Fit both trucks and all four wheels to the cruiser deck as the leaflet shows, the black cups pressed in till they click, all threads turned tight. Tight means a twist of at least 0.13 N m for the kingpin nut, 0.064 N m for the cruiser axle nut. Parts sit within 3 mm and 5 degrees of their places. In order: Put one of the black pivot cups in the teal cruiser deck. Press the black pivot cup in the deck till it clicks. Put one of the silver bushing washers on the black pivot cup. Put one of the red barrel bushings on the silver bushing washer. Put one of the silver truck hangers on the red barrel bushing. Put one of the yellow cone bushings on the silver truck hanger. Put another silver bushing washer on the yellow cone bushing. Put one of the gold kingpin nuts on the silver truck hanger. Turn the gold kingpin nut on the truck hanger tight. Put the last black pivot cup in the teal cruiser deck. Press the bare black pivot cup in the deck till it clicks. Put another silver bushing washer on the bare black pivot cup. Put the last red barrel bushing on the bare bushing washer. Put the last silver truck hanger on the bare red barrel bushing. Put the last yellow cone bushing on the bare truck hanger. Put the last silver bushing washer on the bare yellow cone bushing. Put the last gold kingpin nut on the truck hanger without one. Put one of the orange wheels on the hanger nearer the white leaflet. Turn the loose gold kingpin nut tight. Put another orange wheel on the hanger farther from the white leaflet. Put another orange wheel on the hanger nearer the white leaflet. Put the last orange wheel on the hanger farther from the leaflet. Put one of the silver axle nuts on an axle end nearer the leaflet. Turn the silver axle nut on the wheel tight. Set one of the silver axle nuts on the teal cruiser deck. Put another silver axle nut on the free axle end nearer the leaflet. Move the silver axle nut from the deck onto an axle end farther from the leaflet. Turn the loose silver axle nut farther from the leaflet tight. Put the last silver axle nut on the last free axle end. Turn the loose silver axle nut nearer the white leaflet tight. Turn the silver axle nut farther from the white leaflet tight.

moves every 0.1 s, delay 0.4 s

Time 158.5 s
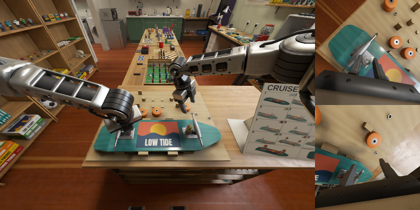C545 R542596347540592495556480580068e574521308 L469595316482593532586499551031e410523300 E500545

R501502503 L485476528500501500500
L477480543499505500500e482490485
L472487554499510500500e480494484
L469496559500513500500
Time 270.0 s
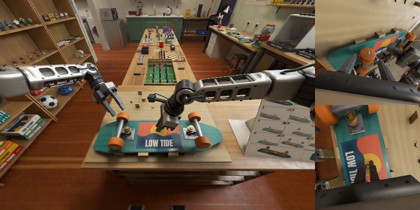C545 R502601317462592499499501600012e591533302 L458591333556567452576436499063e402532296 E500545

R500501500500500500511
hold
hold
hold
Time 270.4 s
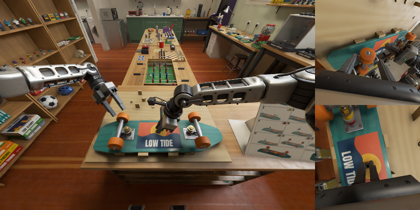C545 R502605318462592499499501600012e591535302 L458591333556567452576436499063e402532296 E500545

R500498500
R500490500
R500483500
R501487500
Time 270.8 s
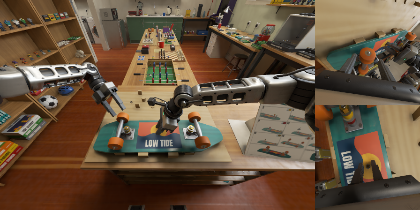C545 R502606318462592499499501600023e590535302 L458591333556567452576436499063e402532296 E500545

R500495500
hold
hold
hold
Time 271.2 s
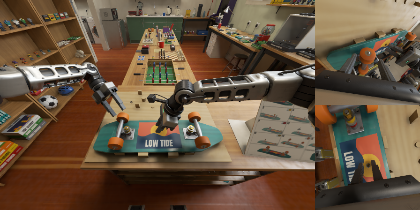C545 R502601318462592499499500600023e591534302 L458591333556567452576436499063e402532296 E500545

hold
R503492502e502493499
R507483504499502499500e505487498
R512477507495511495500
R517476509490522491500
R521476511487535486500
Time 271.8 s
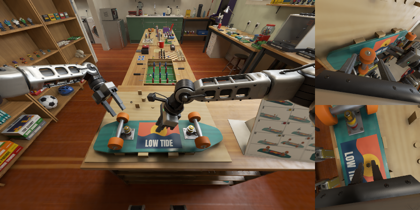C545 R502600318462592499499501600023e592532302 L458592333556567452576435499063e402532296 E500545

R525479512485544482500
R527483513486549480500e487475503
R529487514489551479500e485476503
R531490515493551478500e484479503
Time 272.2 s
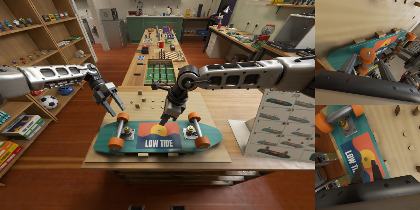C545 R509590322473596497531511594023e592524302 L458592333556567452576436499063e402532296 E500545

R532494515496550477500
R532498516500550476500
R532501516504550475500
R532505516507549475500
